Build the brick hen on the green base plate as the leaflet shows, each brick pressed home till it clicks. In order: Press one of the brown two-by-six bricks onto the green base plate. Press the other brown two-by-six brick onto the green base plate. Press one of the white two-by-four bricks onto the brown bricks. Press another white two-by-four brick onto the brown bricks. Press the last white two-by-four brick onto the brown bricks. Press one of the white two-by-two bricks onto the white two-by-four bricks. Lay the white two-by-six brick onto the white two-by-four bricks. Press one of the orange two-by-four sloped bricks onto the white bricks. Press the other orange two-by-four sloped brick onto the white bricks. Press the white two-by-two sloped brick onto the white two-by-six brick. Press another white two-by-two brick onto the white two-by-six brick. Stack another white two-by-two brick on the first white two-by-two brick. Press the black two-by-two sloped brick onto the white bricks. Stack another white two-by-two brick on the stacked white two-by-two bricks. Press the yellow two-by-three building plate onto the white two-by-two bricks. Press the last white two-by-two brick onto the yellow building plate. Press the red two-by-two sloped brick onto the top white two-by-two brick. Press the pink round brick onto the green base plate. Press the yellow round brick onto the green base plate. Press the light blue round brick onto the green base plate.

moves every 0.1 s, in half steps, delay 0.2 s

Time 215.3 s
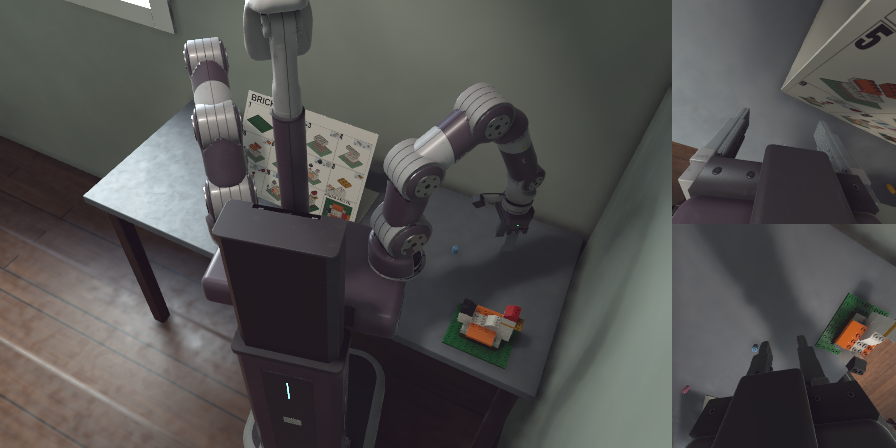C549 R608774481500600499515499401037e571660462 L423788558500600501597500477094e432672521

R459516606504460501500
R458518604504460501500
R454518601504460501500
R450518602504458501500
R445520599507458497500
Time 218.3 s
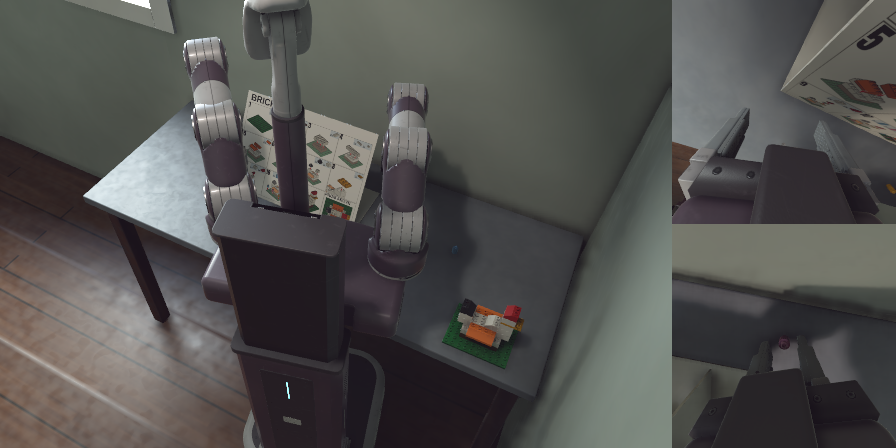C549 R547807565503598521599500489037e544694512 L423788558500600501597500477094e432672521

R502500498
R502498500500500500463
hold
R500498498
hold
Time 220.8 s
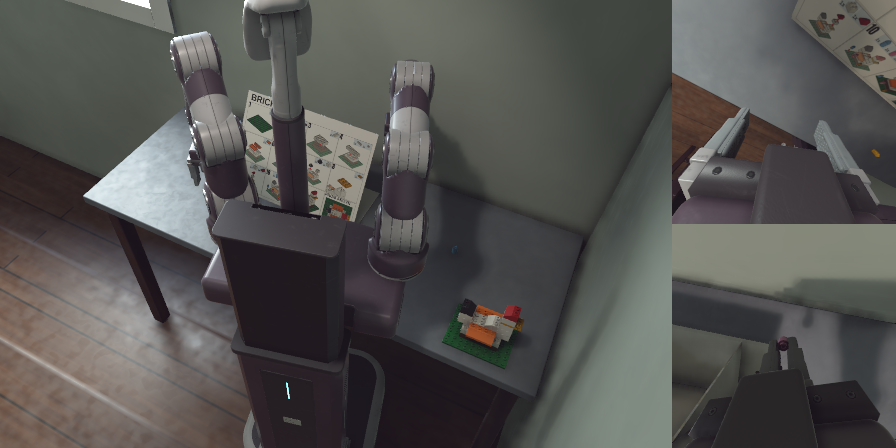C549 R548773565502598521599500490014e543672500 L421771526500600500600500491094e434653494

L501496496
R501498496 L501496496
L501496496
R500498498
hold
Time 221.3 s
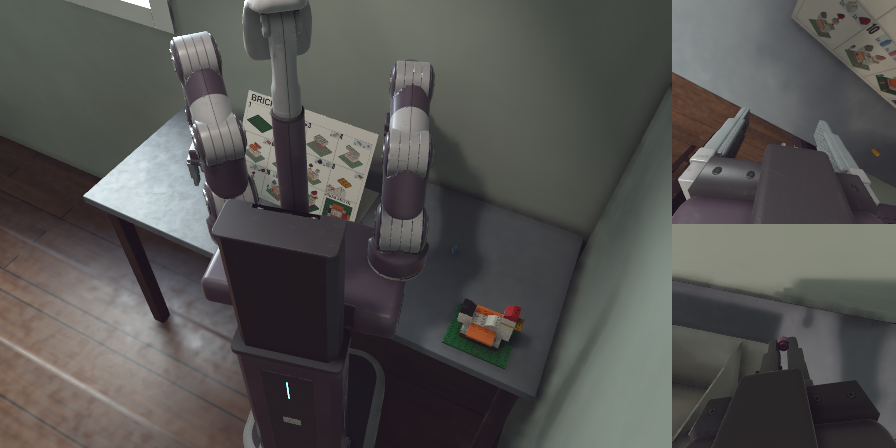C549 R548773565503598521599500490014e543671500 L421771526500600500600500491094e435653494

hold
B499500498
B498501491
B495503481
B492504471
B489505462
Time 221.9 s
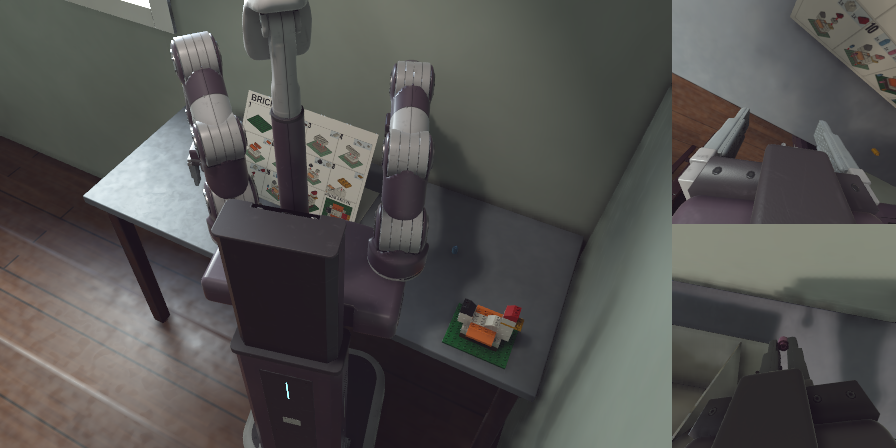C549 R549773564503598521599500489014e543671499 L422770526500600500600500490094e435653494

B487506452
B484508444
R500498498 B482509436
B480510430
B480511425
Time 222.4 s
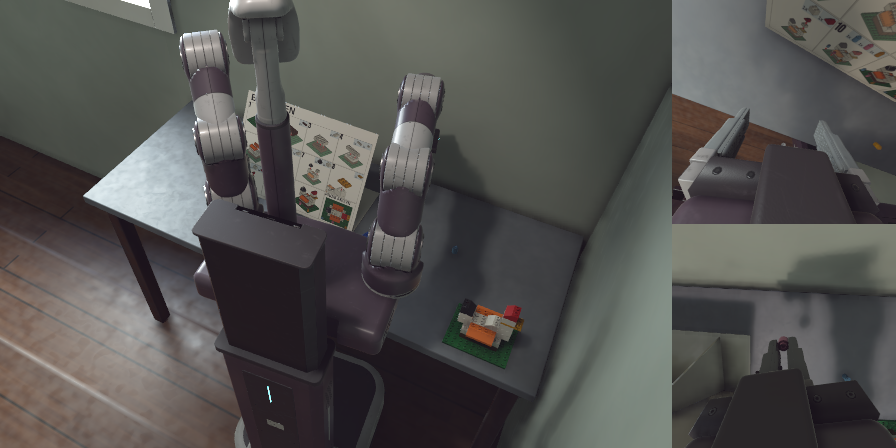C549 R562773549506598521597500474014e546671485 L431770530500600500597500476094e439653496

B478512421
B478512419
B477512417
B477512415
B477512416
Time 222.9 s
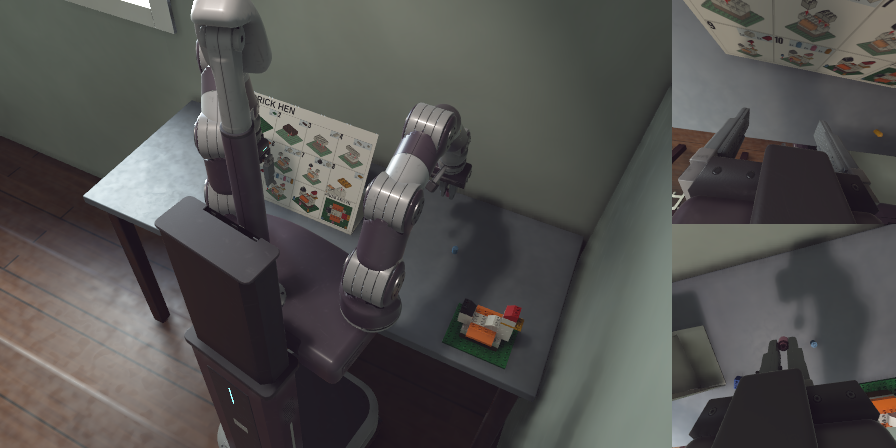C549 R579773516511598518586500449014e547671459 L449770534500600500587500450094e447653499

B478512419
B478512422
B480510427
B482509433
B484508440
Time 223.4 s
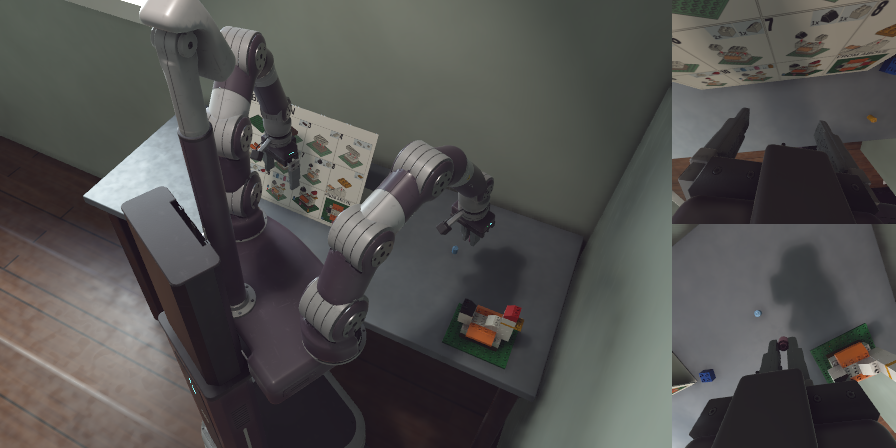C549 R588773476516598514567500426014e541671431 L468770532500600500568500427094e456653499

B485508448
B488506457
B490505466
B493503475
B496502485
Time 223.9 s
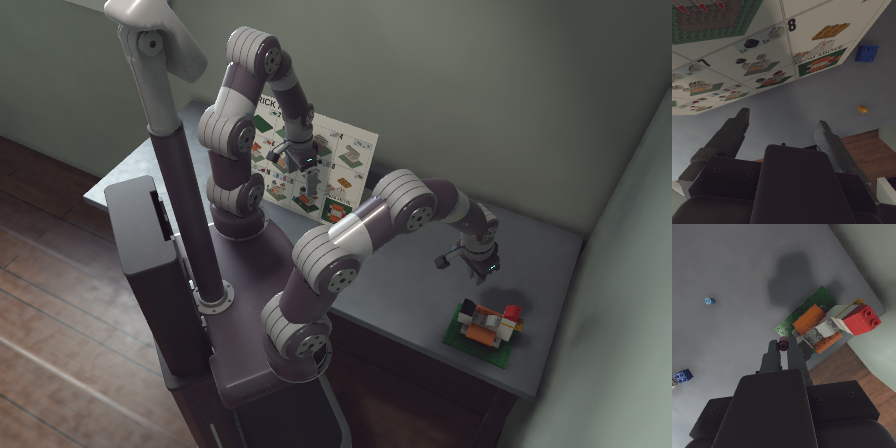C549 R587773450519598511551500414014e531671414 L480770528500600500553500415094e463653498

hold
hold
hold
hold
hold
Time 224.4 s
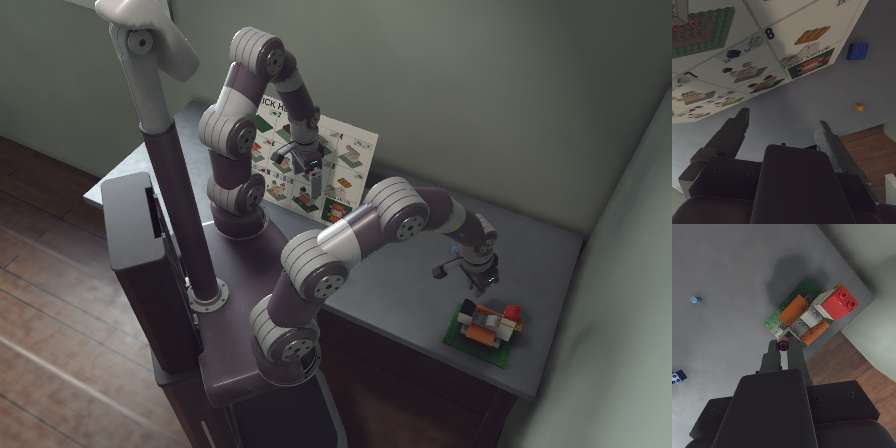C549 R586773442519598510546500411014e528671410 L484770526500600500547500412094e464653497

R495498474500490500500
R495498448500480500500
R493498427500472500500
R491502418500468500500
R492516421500468500500
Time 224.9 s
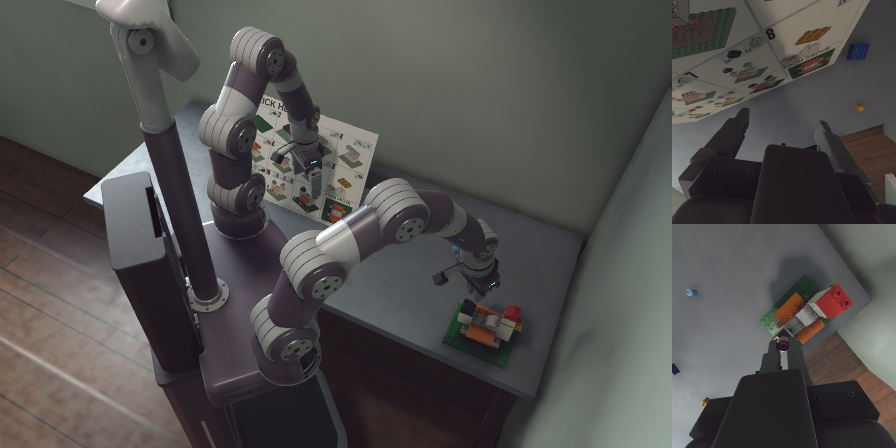C549 R585773437519598511552500415014e528670407 L484770526500600500547500412094e464653497

R494532429500466500500
R494556452498466502500
R494574472498466500500
R495584485498466500500
R496582489500468498500
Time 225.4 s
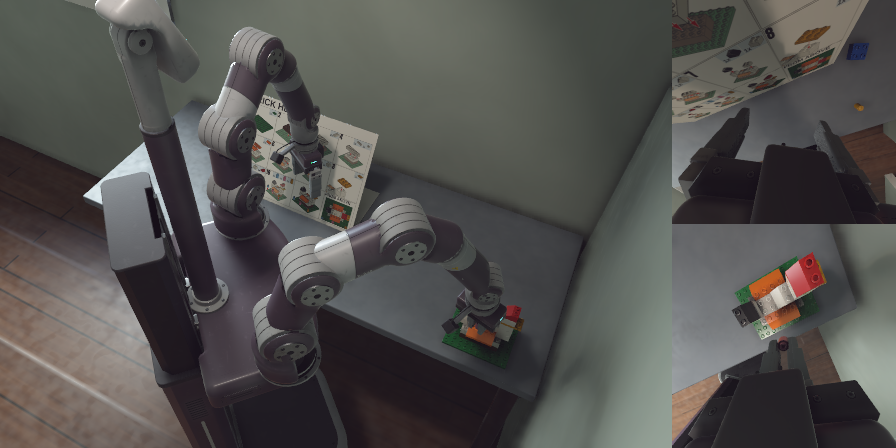C549 R584780419514598516575501433014e531672397 L484770526500600500547500412094e464653497

R497572493500476498500
R497558495500484498500
R498532498
R498510500
hold
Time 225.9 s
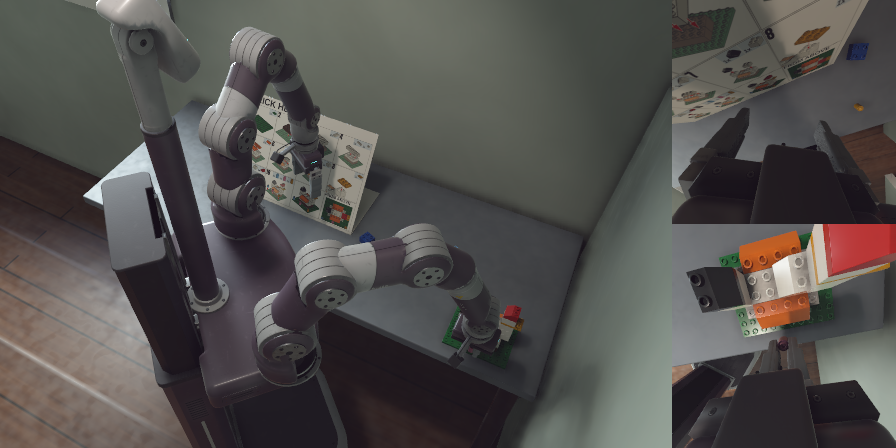C549 R583800416510598519588500453014e539686397 L484770526500600500547500412094e464653497

hold
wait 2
R500498500
hold
R500498500
hold
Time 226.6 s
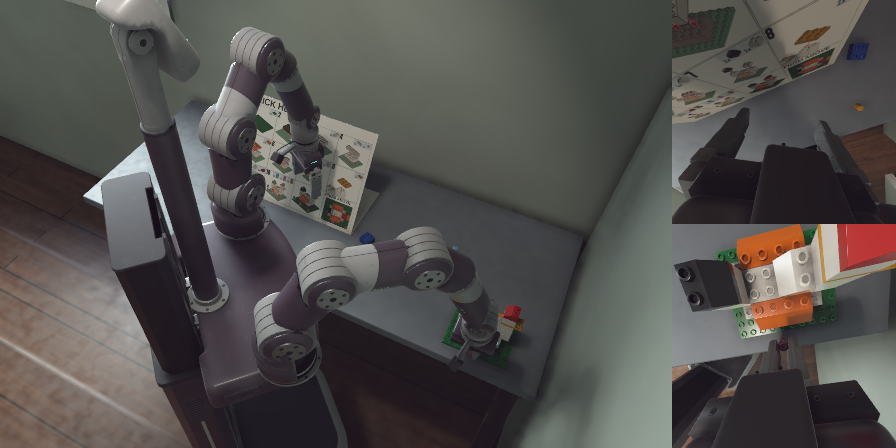C549 R583801417510598519589500454014e540687397 L484770526500600500547500412094e464653497

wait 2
R501508506500498500500
R502516511
R505514515
R507506516
R506504511
R503506507
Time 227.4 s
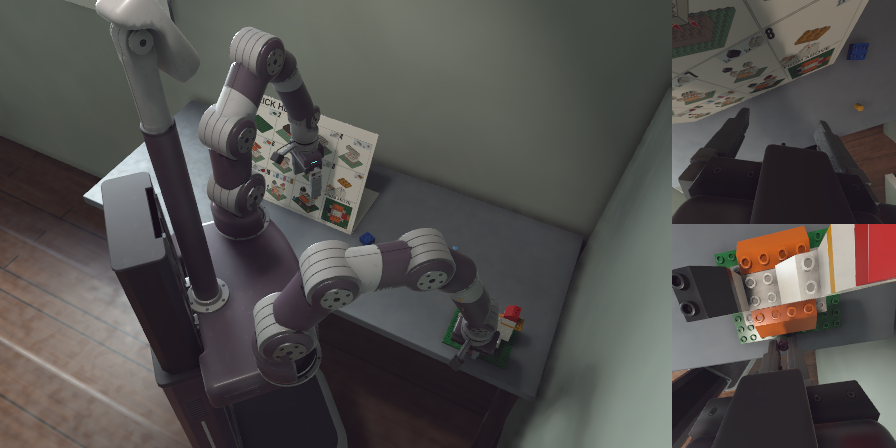C549 R584804419510598519589500455014e541689398 L484770526500600500547500412094e464653497

R502508502
R502506498
R500504500
R498500502
R496500501
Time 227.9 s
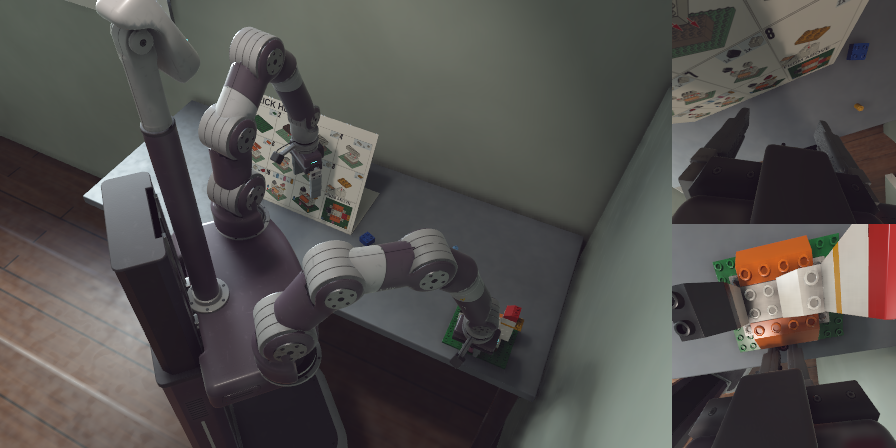C549 R585806421510598519589500455014e542691399 L484770526500600500547500412094e464653497

R494500499
R496500497
R499500496
hold
R502500498
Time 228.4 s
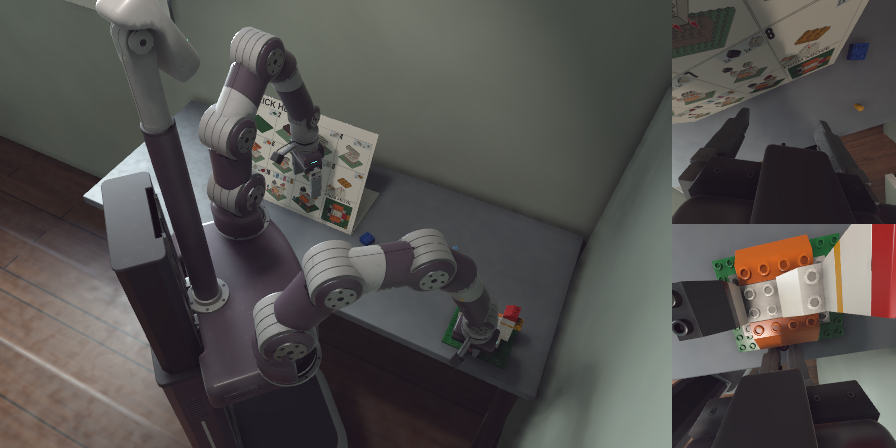C549 R585806421510598519589500455014e542692399 L484770526500600500547500412094e464653497

R500504500
R500508500
R498510500
R498506500
hold
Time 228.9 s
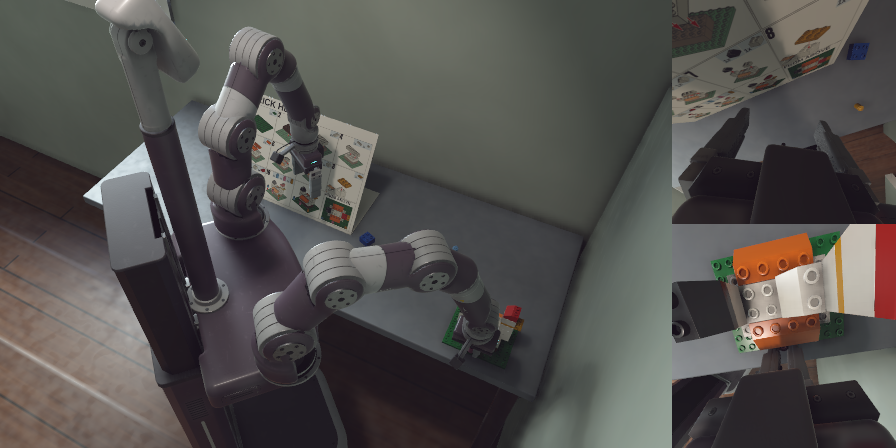C549 R585807421510598519589500455014e543692399 L484770526500600500547500412094e464653497

hold
R498504500
R498502500
hold
R498500500
hold
hold
R498500500500500500513
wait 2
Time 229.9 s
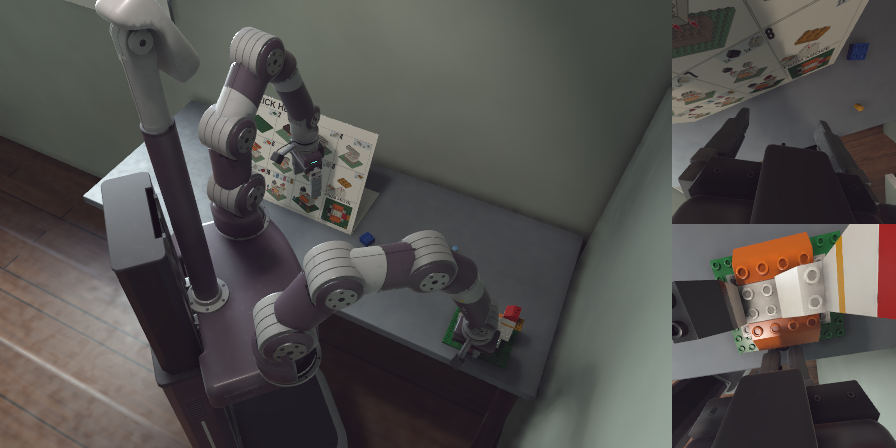C549 R585807421510598519589500455014e542692399 L484770526500600500547500412094e464653497

hold
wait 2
R485474493500498500500
R468450489500496500500
R445442499500482500500
R426450511500468500510
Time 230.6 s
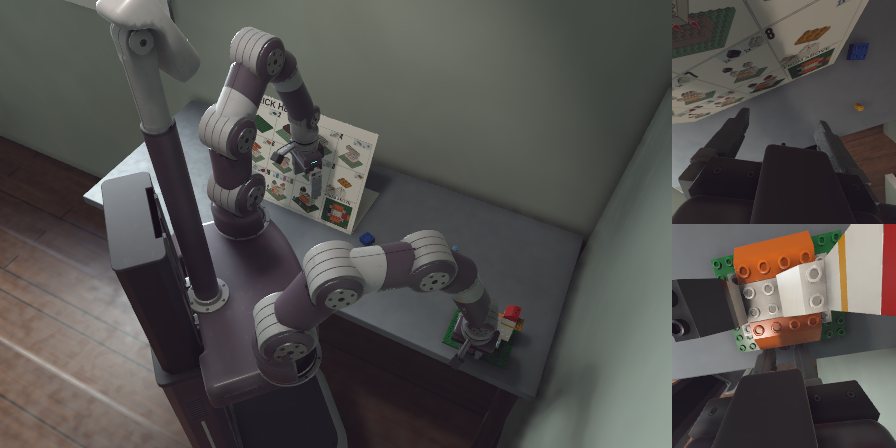C549 R584805420510598519589500455027e542691399 L484770526500600500547500412094e464653497

R416460519500460500500
R413464523500460502500
R413468527500458502500
R412472531500458502500
R411478536502458502500
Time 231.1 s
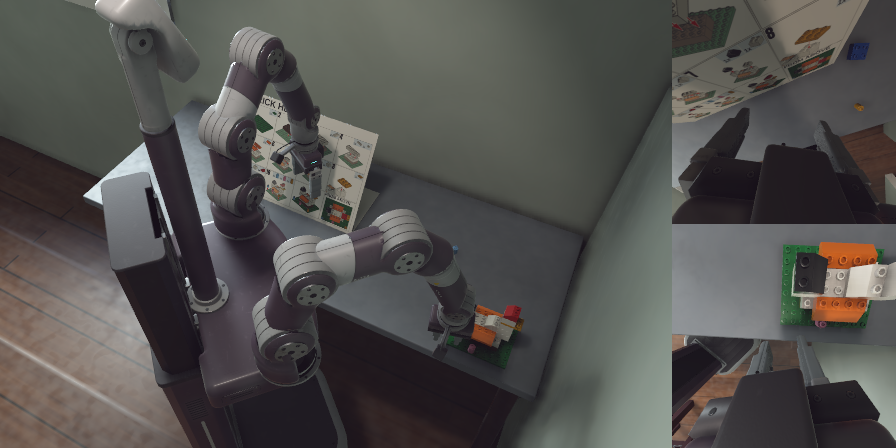C549 R567793423506598521598499479037e529678399 L484770526500600500547500412094e464653497

R414482541502460502500
R417488546500458502500
R418492550500458502500
R419496555502458502500
R423498557502460502500
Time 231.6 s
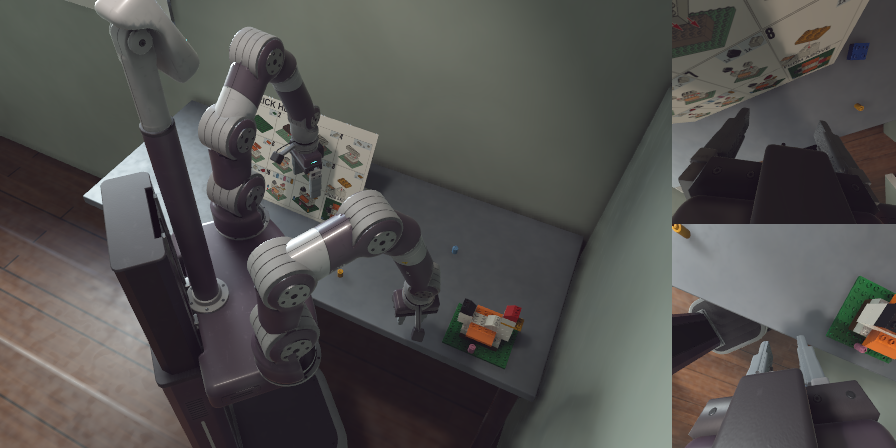C549 R547788431499598521599499512037e516671403 L484770526500600500547500412094e464653497

R426502560502458502500
R430504563502458502500
R433506566502458502500
R439508569502460500500
R444512572502460500500
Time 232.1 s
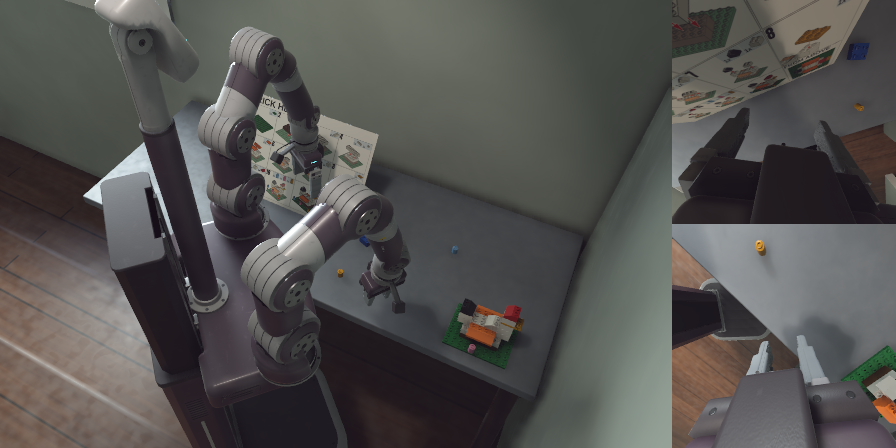C549 R526788447490598518586500551037e508671412 L484770526500600500547500412094e464653497

R448516575502460502500
R449520575502458502500
R454522574502460502500
R462526564502468500500
R471530549504478501500
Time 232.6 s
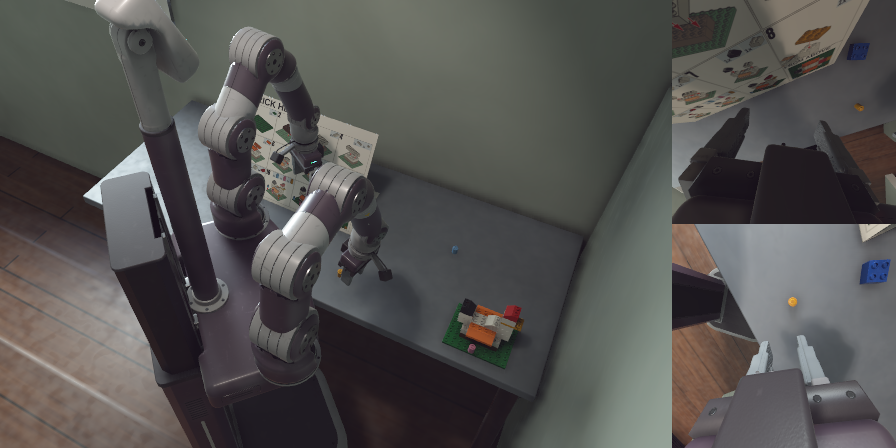C549 R511792466484598513563500578037e504677426 L484770526500600500547500412094e464653497

R482520527504488501500
hold
hold
hold
R501518504500500500500
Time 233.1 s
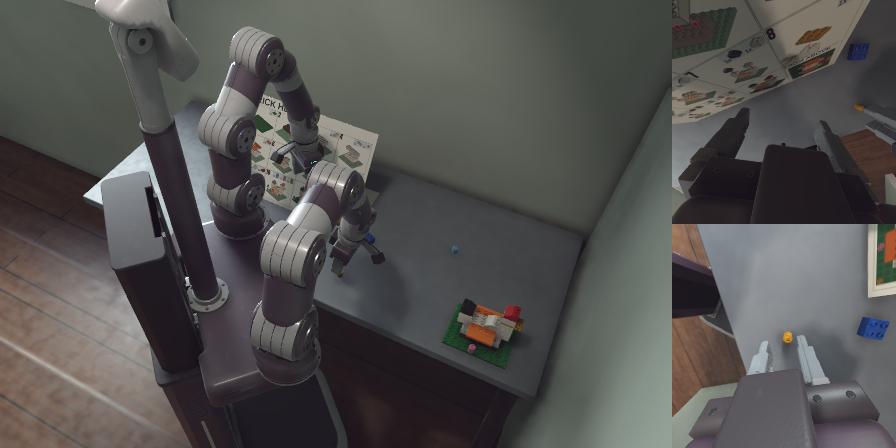C549 R505798477481598510548500588037e502684434 L484770526500600500547500412094e464653497

R502534511
R501540506
R500532502
R498524498
R498516498
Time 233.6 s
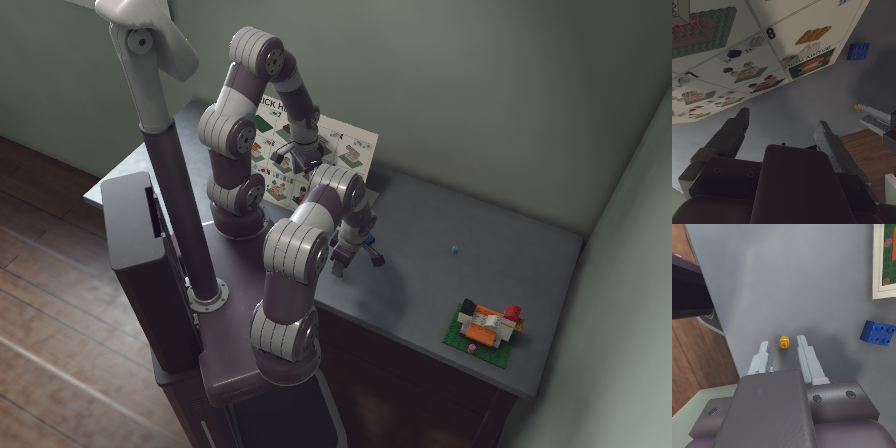C549 R505803478481598510548500588037e503689437 L484770526500600500547500412094e464653497

R500510498
R500506498
hold
hold
hold
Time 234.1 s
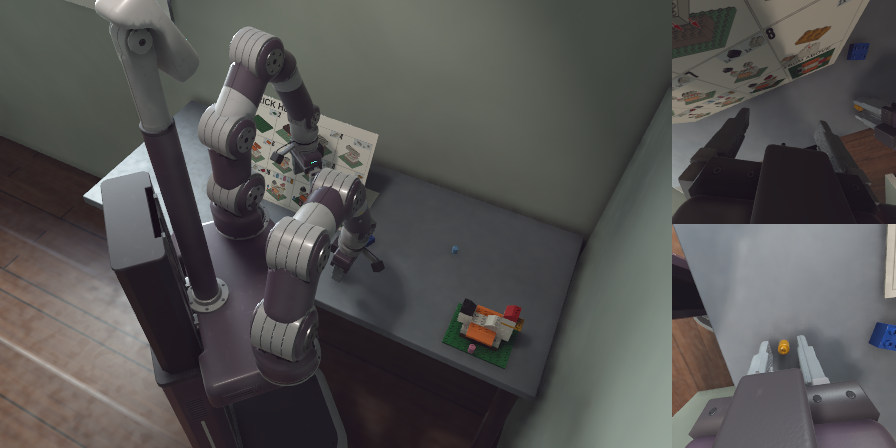C549 R505808478481598510548500588037e503692439 L484770526500600500547500412094e464653497

R498498498500500500463
hold
hold
hold
hold
hold
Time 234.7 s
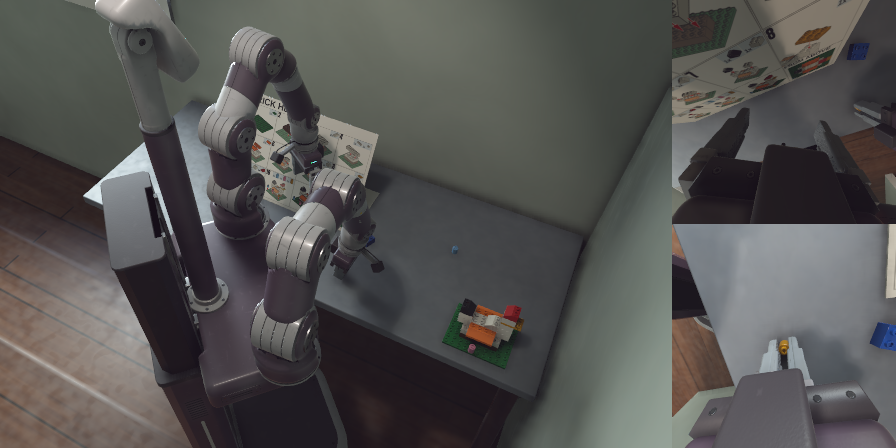C549 R505808478481598510548500588014e503692439 L484770526500600500547500412094e464653497

R506474493
R516452483500502500500
R537448461500514500500
R556462438500528500500
R567474426500536500500
R571480423498538500500
